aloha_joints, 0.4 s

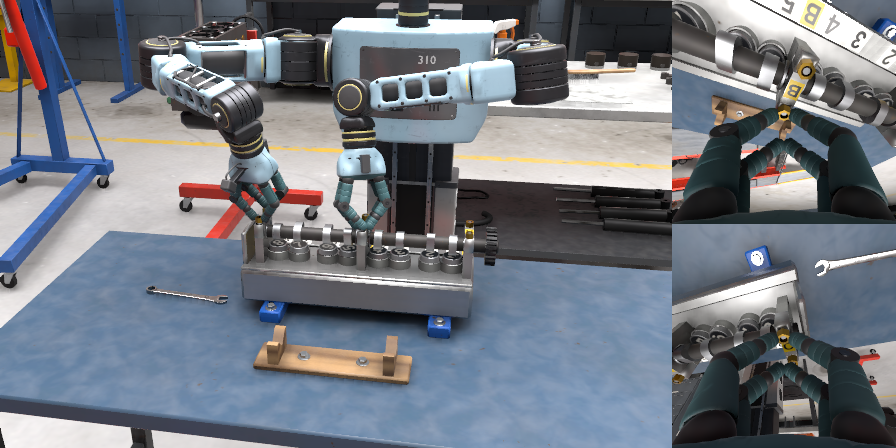R joints 97 67 -100 118 107 -93 155, 356 -242 990, -29 7 -96, -24 -97 0, 9, tips 18 -13 130, 19 12 130, -19 7 128, -19 -6 128. L joints 100 4 -99 105 -97 88 -148, 386 -48 989, 27 11 -96, -37 93 0, 8, tips 18 12 131, 19 -12 131, -19 -6 128, -19 6 128. Torso joints 722. Base. Camera 1542 127 1516, -89 -17 -41, -19 98 -1
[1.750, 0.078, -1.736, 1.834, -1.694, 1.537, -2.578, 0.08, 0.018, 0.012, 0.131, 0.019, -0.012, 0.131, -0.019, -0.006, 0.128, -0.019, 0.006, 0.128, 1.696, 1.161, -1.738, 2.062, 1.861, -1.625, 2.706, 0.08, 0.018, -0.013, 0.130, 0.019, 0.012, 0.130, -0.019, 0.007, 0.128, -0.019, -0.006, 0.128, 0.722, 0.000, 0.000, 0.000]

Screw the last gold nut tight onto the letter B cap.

[1.723, -0.008, -1.719, 1.662, -1.544, 1.686, -1.961, 0.17, 0.018, 0.018, 0.131, 0.019, -0.018, 0.131, -0.019, -0.012, 0.128, -0.019, 0.012, 0.128, 1.697, 1.161, -1.737, 2.062, 1.862, -1.626, 2.706, 0.14, 0.018, -0.016, 0.131, 0.019, 0.016, 0.130, -0.019, 0.010, 0.128, -0.019, -0.010, 0.128, 0.722, 0.000, 0.000, 0.000]
